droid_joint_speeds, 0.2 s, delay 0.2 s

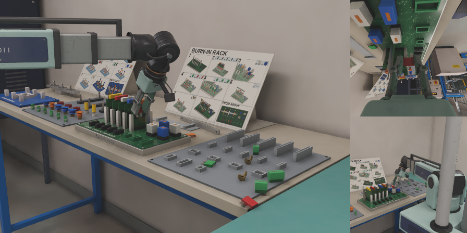R joints 24 89 71 73 29 -101 69, 604 -129 108, 1 52 -85, -100 1 -1, 28. Torso joints 679. Base. Camera -149 -1077 390, 67 70 -25, 73 -69 0

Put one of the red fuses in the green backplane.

[0.03, -0.29, -0.006, -0.006, 0.23, 0.07, -0.16, 0.81, 0.001, 0.000, 0.000, 0.00]
